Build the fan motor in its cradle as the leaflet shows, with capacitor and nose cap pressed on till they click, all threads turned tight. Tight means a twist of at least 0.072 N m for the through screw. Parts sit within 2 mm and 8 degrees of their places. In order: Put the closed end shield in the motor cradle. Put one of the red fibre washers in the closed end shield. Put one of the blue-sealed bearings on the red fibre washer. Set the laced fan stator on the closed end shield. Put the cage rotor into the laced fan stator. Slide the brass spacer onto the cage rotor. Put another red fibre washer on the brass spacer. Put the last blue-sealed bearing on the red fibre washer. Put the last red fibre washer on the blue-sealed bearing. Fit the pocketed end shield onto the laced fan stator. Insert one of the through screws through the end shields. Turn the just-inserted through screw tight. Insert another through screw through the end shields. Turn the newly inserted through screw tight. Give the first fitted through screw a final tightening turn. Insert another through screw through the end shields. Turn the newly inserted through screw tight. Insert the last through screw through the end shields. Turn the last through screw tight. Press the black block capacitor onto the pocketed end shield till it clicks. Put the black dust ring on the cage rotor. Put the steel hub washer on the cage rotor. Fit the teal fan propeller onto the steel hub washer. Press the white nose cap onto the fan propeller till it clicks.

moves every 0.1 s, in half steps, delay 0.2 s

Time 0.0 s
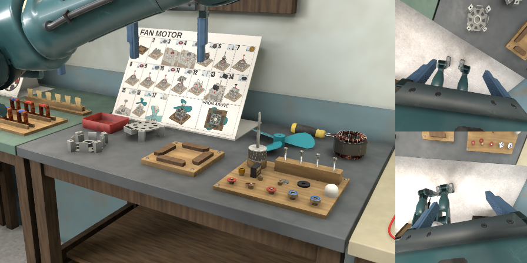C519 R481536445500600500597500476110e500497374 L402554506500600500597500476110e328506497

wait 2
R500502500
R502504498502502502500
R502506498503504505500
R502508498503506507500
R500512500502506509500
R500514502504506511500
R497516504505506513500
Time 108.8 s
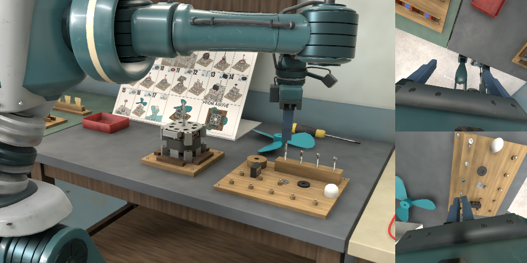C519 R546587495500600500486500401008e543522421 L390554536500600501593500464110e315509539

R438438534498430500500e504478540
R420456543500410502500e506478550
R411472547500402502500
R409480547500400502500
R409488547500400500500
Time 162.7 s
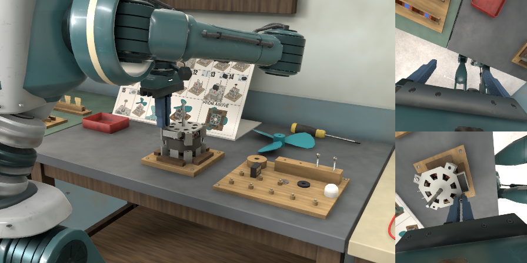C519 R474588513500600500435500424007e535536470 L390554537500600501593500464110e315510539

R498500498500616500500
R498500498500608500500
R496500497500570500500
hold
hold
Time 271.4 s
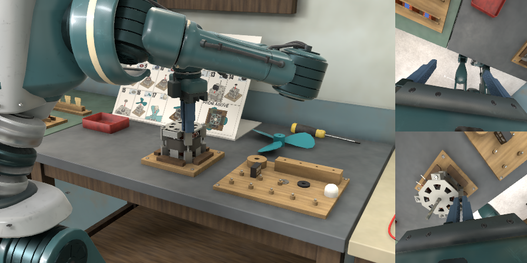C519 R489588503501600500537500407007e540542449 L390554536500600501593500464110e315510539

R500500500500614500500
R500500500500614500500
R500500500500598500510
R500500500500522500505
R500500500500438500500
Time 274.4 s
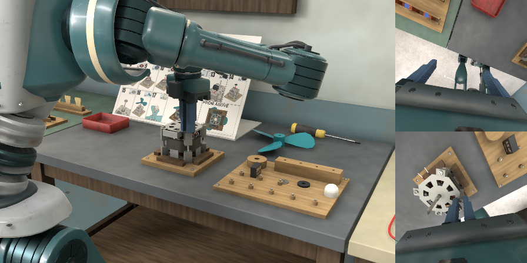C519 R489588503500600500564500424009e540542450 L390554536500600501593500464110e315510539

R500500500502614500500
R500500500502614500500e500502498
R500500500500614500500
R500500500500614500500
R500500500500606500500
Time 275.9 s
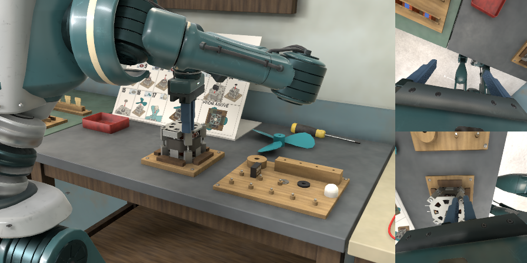C519 R489588504500600500478500402013e540544449 L390554536500600501593500464110e315510539

R500500500498386500500
R500500500498400500487
R500500500500478500500
R500500500500562500500
R500500500500606500500
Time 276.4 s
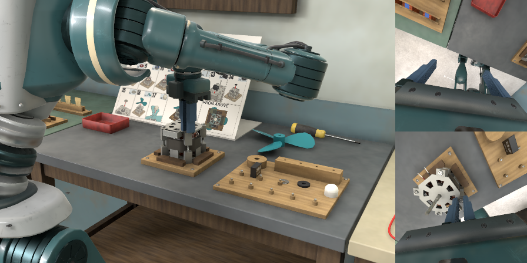C519 R489588503500600500565500424009e540542450 L390554536500600501593500464110e315510539

R500500500502614500500e498502500
R500500500502614500500
R500500500502614500500
R500500500500614500500
R500500500500598500510
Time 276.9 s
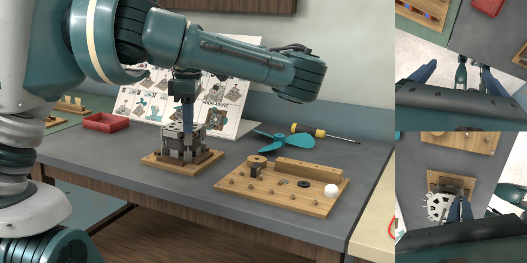C519 R489588504500600500476500403007e540543449 L390554536500600501593500464110e315510539

R500500500500522500506
R500500500500438500500
R500500500500396500500
R500500500500386500500
R500500500500386500500
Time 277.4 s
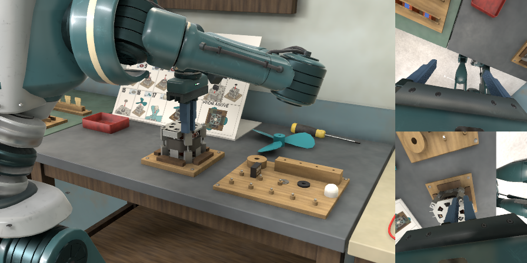C519 R489588504500600500458500409013e540545449 L390554536500600501593500464110e315510539

R500500500498386500500
R500500500498386500500
R500500500500402500487
R500500500500480500500
R500500500500562500500e500498502
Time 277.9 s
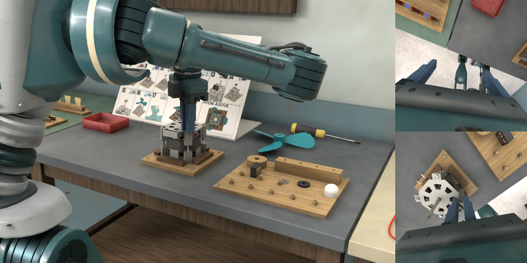C519 R489588504500600500556500417013e540543450 L390554536500600501593500464110e315510539

R500500500500606500500
R500500500502614500500
R500500500502614500500
R500500500500612500500
R500500500500614500500
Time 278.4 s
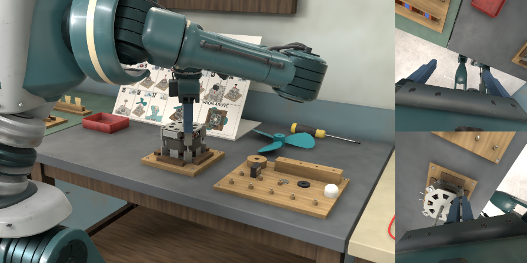C519 R489588504500600500496500400007e540543449 L390554536500600501593500464110e315510539

R500500500500598500510
R500500500500522500506
R500500500500438500500
R500500500500396500500
R500500500500388500500
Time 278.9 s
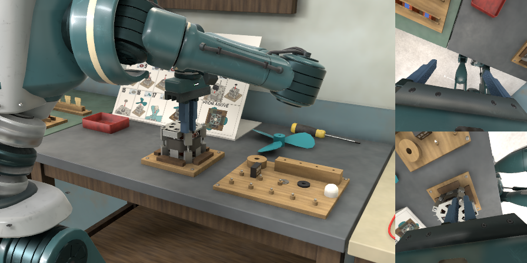C519 R489588504500600500441500419013e539545449 L390554536500600501593500464110e315510539

R500500500500386500500
R500500500500386500500
R500500500498386500500
R500500500498400500487
R500500500500478500500
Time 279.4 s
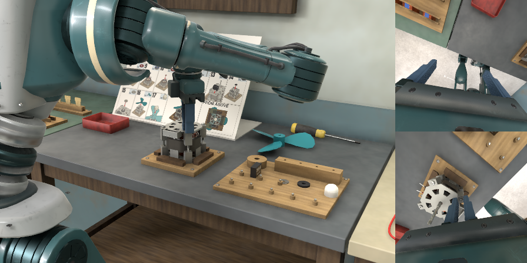C519 R489588504500600500538500408013e540543449 L390554536500600501593500464110e315510539

R500500500502562500500e500496498
R500500500500606500500
R500500500500614500500
R500500500502614500500
R500500500502612498500
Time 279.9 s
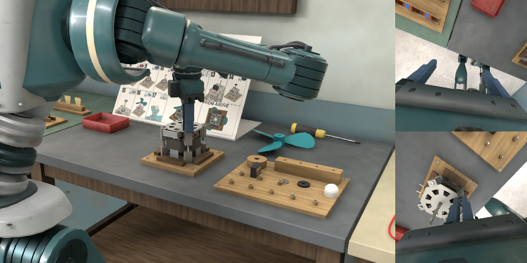C519 R489588504500600500517500401007e540542449 L390554536500600501593500464110e315510539

R500500500500614500500
R500500500500606500500
R500500500500568500500
hold
R500500500500504500500
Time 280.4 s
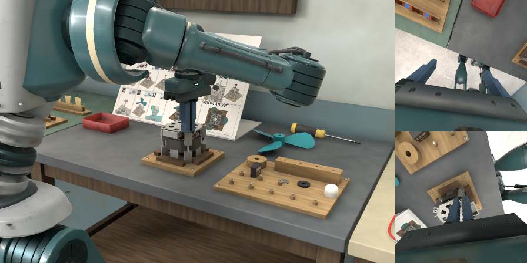C519 R489588504500600500428500431007e539545449 L390554536500600501593500464110e315510539

hold
R500500500500492500510
R500500500500454500506
R500500500500412500500
R500500500500392500500
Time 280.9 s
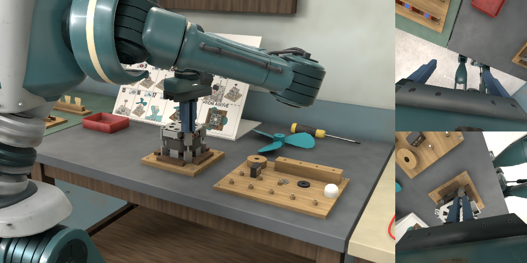C519 R489588504500600500428500430013e539545449 L390554536500600501593500464110e315510539

R500500500500388500500
R500500500500386500500
R500500500498386500500
R500500500498386500500
R500500500498402500487
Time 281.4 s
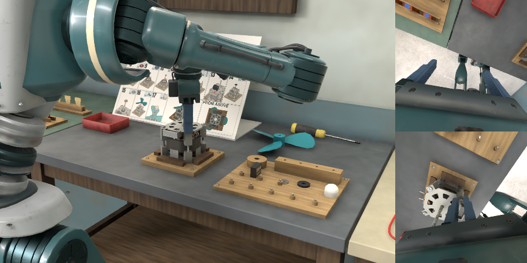C519 R489588504500600500519500402013e540543449 L390554536500600501593500464110e315510539

R500500500500480500500
R500500500502562500500
R500500500502604500500e500500498
R500500500500614500500
R500500500500614500500
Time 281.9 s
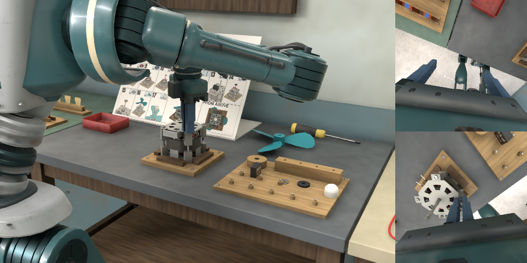C519 R489588504500600500538500407007e540543449 L390554536500600501593500464110e315510539

R500500500502614500500
R500500500502614500500
R500500500502598500510
R500500500500522500506
R500500500500440500500
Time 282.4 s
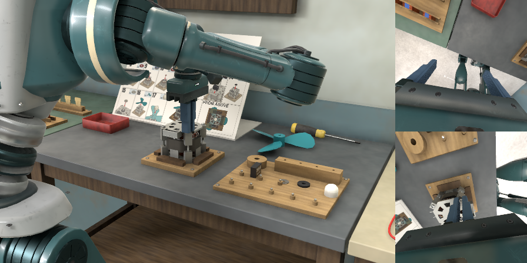C519 R489588504500600500440500420007e540544449 L390554536500600501593500464110e315510539

R500500500500394500500
R500500500500386500500
R500500500498386500500
R500500500498386500500
R500500500500388500500
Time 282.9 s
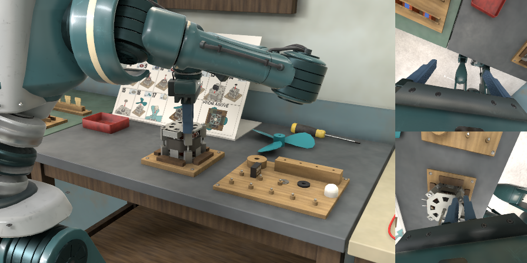C519 R489588504500600500498500400013e540544449 L390554536500600501593500464110e315510539

R500500500500402500487
R500500500500478500500
R500500500500562500500
R500500500500606500500e500502502
R500500500500614500500
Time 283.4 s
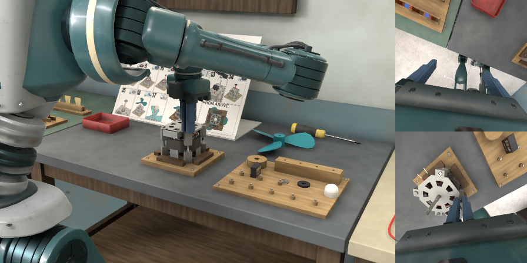C519 R489588503500600500555500416008e540542449 L390554536500600501593500464110e315510539

R500500500502614500500
R500500500502612500500
R500500500502614500500
R500500500500598500510
R500500500500522498506
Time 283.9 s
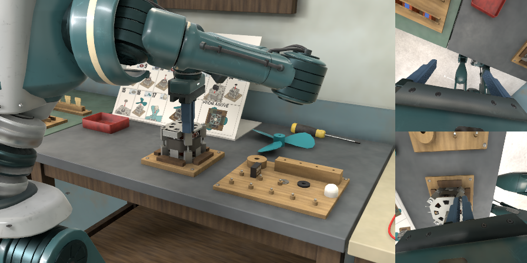C519 R489588504500600500457500410007e540544449 L390554536500600501593500464110e315510539

R500500500500438500500
R500500500500394500500
R500500500498386500500
R500500500498386500500
R500500500500386500500
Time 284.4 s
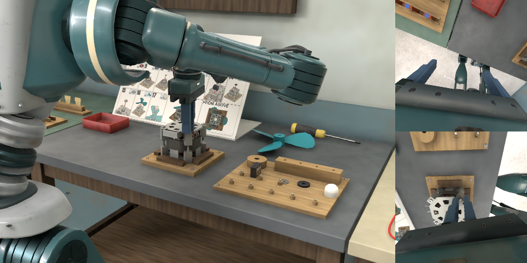C519 R489588504500600500478500402013e540544449 L390554536500600501593500464110e315510539

R500500500500388500500
R500500500498402500487
R500500500500478500500
R500500500500562500500e500498500
R500500500500606500500
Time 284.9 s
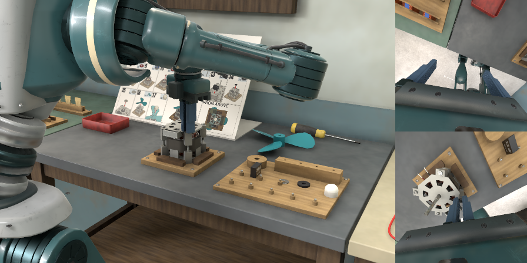C519 R489588503501600500565500424008e540542449 L390554536500600501593500464110e315510539

R500500500500614500500
R500500500502614500500
R500500500502612500500
R500500500502614500500
R500500500500606500500
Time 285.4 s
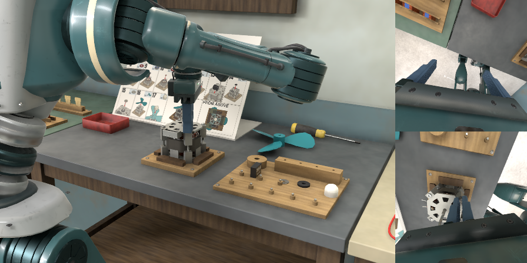C519 R489588504500600500476500403007e540544449 L390554536500600501593500464110e315510539

R500500500500568498500
hold
R500500500500504500500
hold
R500500500500492500510
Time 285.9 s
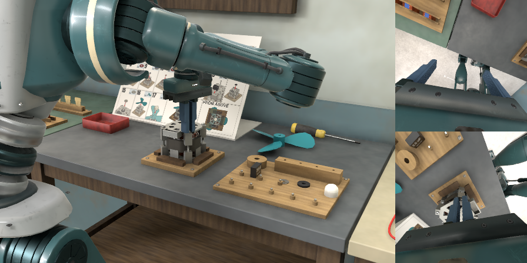C519 R489588504501600500424500434007e539545449 L390554536500600501593500464110e315510539

R500500500500454500506
R500500500500412500500
R500500500500390500500
R500500500498386500500
R500500500498386500500
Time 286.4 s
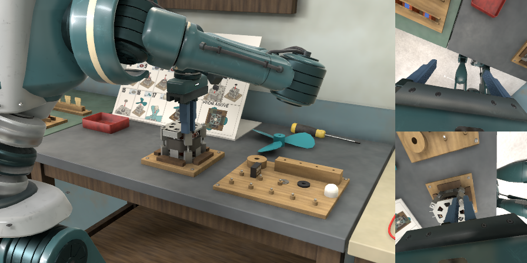C519 R489588504501600500458501409013e539545449 L390554536500600501593500464110e315510539

R500500500498388500500
R502500500498388500500
R500500500500400502487
R500500500500476502500
R500500500500562500500e500500502
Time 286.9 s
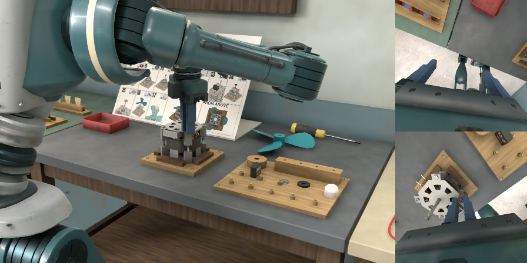C519 R489588504501600500556500417013e540543450 L390554536500600501593500464110e315510539

R500500500500606498500
R500500500502614500500
R500500500502612500500
R500500500502614500500
R500500500500614500500
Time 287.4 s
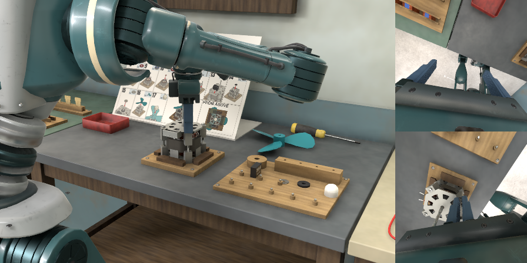C519 R489588504500600500496500400007e540543449 L390554536500600501593500464110e315510539

R500500500500598500510
R500500500500520500506
R500500500500438500500
R500500500500396500500
R500500500500386500500
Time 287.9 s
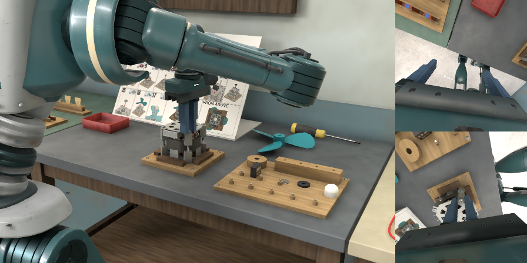C519 R489588504500600500441500419013e539545449 L390554536500600501593500464110e315510539

R500500500498386500500e503484505
R500500500498386500500
R500500500500386500500
R500500500500402500487
R500500500500480500500
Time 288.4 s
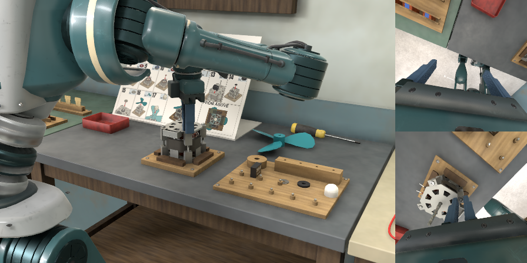C519 R489588504500600500539500408013e540542449 L390554536500600501593500464110e315510539

R500500500500562500500
R500500500500604500500
R500500500500612500500
R500500500502614500500
R500500500502614500500
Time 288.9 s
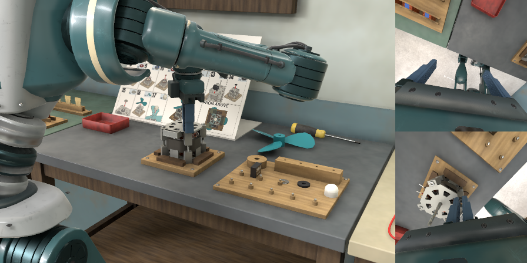C519 R489588504500600500517500402008e540543449 L390554536500600501593500464110e315510539

R500500500502614500500
R500500500500598500510
R500500500500522500505
R500500500500438500500
R500500500500394500500
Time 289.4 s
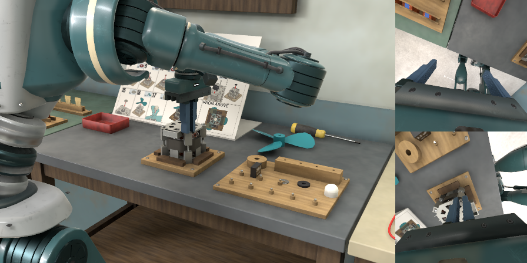C519 R489588504500600500432500427014e539545449 L390554536500600501593500464110e315510539

R500500500500386500500
R500500500500386500500
R500500500498388500500
R500500500498386500500e504486503
R500500500500402500487
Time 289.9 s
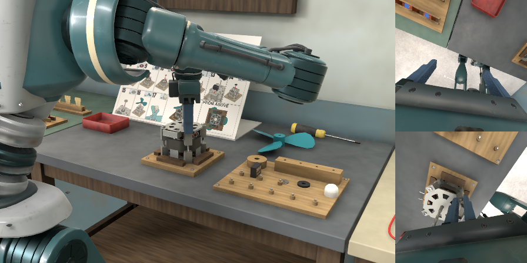C519 R489588504500600500519500402013e540544449 L390554536500600501593500464110e315510539

R500500500500478500500
R500500500500562500500
R500500500500604500500
R500500500502614500500
R500500500502614500500
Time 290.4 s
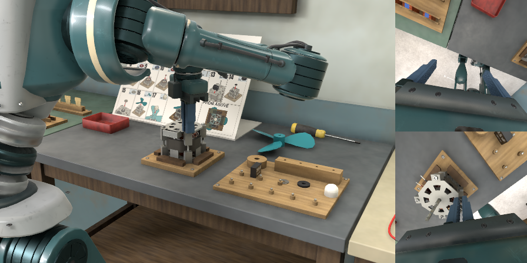C519 R489588504500600500537500407007e540542449 L390554536500600501593500464110e315510539

R500500500502612500500
R500500500500612500500
R500500500500606500500
R500500500500568498500
R500500500500526498500
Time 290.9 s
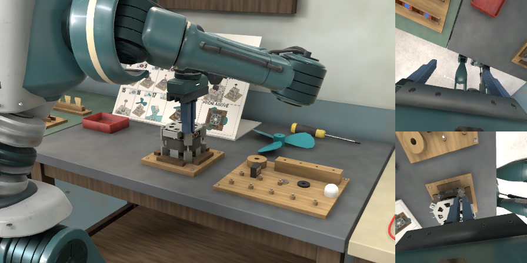C519 R489588504500600500440500420007e540545449 L390554536500600501593500464110e315510539

hold
hold
R500500500500454500510
R500500500500408500506
R500500500500388500500
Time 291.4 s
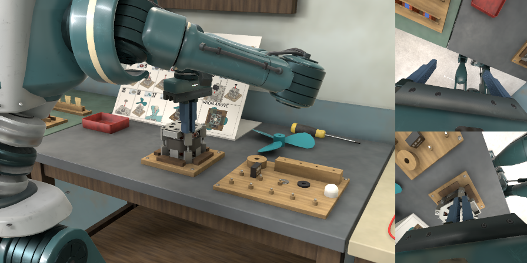C519 R489588503501600500427500432007e539546449 L390554536500600501593500464110e315510539

R500500500500386500500
R500500500498388500500
R500500500498386500500
R500500500498386500500
R502500500498402500487e504486503
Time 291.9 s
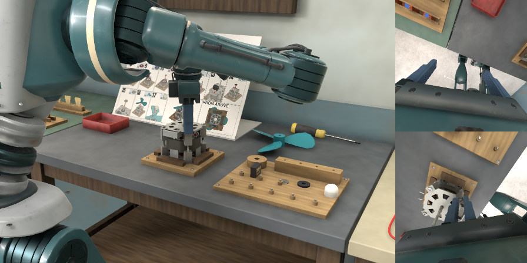C519 R489588504501600500519500402013e540544449 L390554536500600501593500464110e315510539

R500500500500480500500
R500500500500562500500
R500500500502606500500
R500500500502614500500
R500500500502612500500
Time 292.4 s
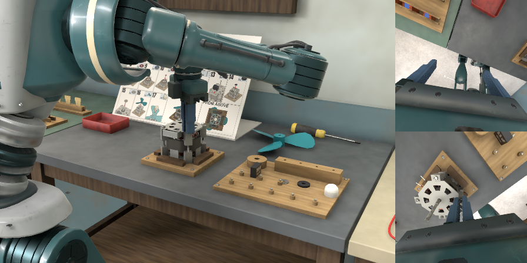C519 R489588504501600500537500407007e540542449 L390554537500600501593500464110e315510539

R500500500502614500500
R500500500502614500500
R500500502502598500510
R500500502500522500506
R500500500500438500500
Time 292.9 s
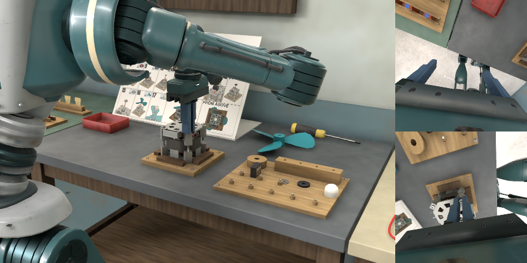C519 R489588503500600500440500420009e540545449 L390554536500600501593500464110e315510539

R500500500500394500500
R500500500498386500500
R500500500498386500500
R500500500498386500500
R500500498500386500500
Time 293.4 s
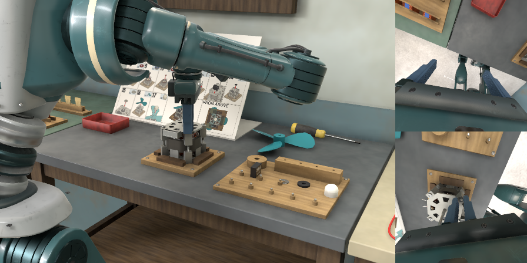C519 R489588504501600500498500400013e540544449 L390554536500600501593500464110e315510539

R500500500500402500487
R500500500500478500500e502492500
R500500500500562500500
R500500500500606500500
R500500500502614500500
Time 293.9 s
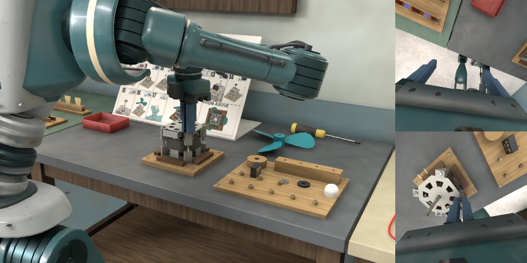C519 R489588504501600500555500416008e540542449 L390554536500600501593500464110e315510539

R500500500502614500500
R500500500502612500500
R500500500502614500500
R500500502502600500510
R500500502500524500506
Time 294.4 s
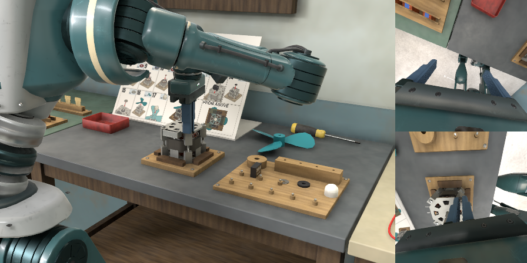C519 R489588503500600500457500410007e540544449 L390554536500600501593500464110e315510539

R500500500500470500500
hold
hold
hold
hold
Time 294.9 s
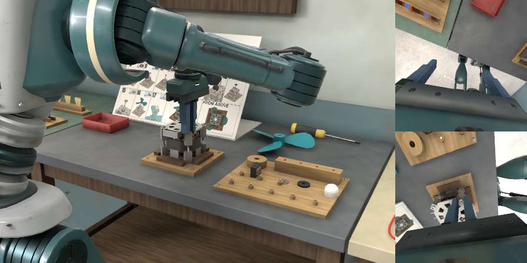C519 R489588504500600500444500417013e540545449 L390554536500600501593500464110e315510539

R500500500500466500500
R500500500500430500500
R500500500498414500500
R500500500498414500500
R500498500500414500500
R500498500500420500500
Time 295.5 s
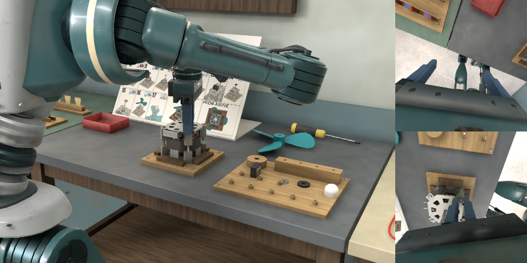C519 R489588504500600500489500401013e540544449 L390554536500600501593500464110e315510539

R500500500500448500500
hold
hold
R500500500500500500487
hold
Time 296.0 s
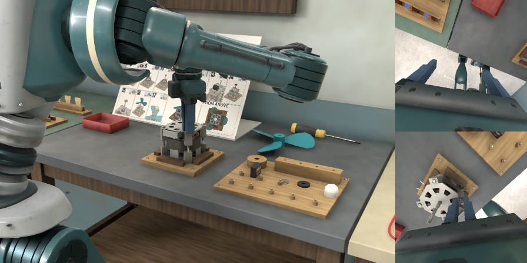C519 R489588504500600501535500406013e540543449 L390554536500600501593500464110e315510539

R500500500
hold
R500500500500508500500
R500500500500546500500
R500500500500588500500
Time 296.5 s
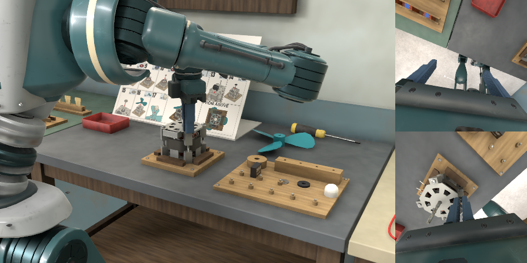C519 R489588504500600501535500406007e540543449 L390554536500600501593500464110e315510539

R500500500500610500500
R500500500500606500500
R500500500502568500500
R500500500502528500500
hold
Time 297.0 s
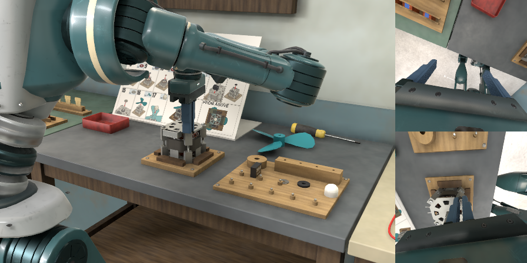C519 R489588503500600500459500409008e539545449 L390554536500600501593500464110e315510539

hold
R500500500500520500500
R500500500500536500500
R500500500500530500500
hold
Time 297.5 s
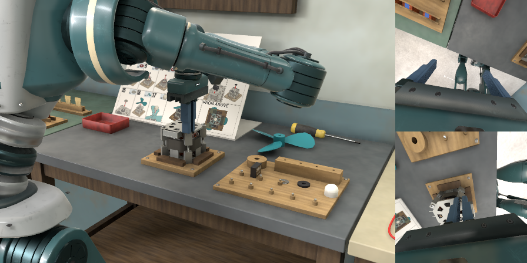C519 R489588503500600501446500416007e539545449 L390554536500600501593500464110e315510539

hold
hold
R500500500500520500500
R500500500500538500500
R500500500500530500500
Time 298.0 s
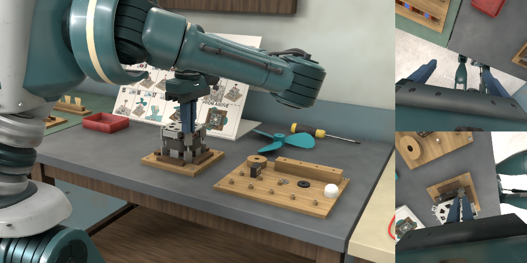C519 R489588503500600500438500422007e539546449 L390554536500600501593500464110e315510539

hold
hold
R500500500500500500510
R500500500500500500509
hold
